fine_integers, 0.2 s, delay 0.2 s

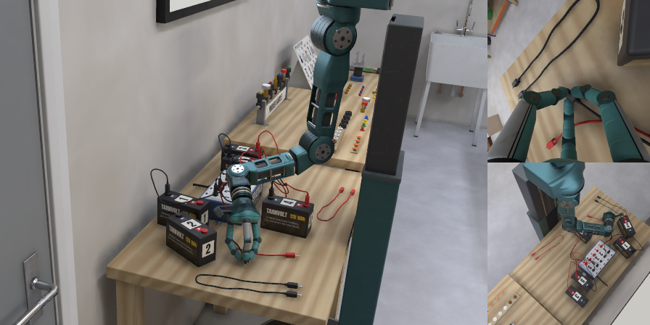R 207 322 29, -24 49 -84, 38 -75 -54, 10, tips 0 -11 152, 12 7 152, -13 8 152. Base. Camera -135 1632 888, 25 -89 -39, -95 -29 6
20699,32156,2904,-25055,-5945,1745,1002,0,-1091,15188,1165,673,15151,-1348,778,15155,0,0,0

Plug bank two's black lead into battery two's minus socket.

20686,32146,4242,-25054,-5936,1742,0,0,-135,14662,-307,-90,14274,284,-90,14213,1,0,2
